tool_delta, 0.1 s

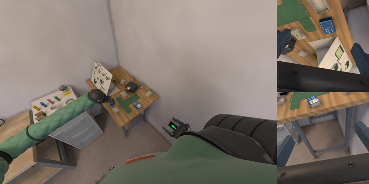R 242 708 301, -55 36 75, 80 -4 60, 110. L -262 625 448, -2 91 42, -100 0 -5, 110. Base. Camera 1699, 0 74 67, 100 0 0

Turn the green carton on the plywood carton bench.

R501498501500500500500 L501502500 B527548464
